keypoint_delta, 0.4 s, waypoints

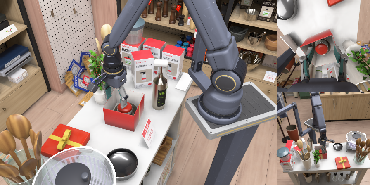R -81 645 649, 0 100 0, -78 0 62, 62. Camera 761, 0 69 73, 100 0 0

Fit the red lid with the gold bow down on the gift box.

R367516413514500523487500475
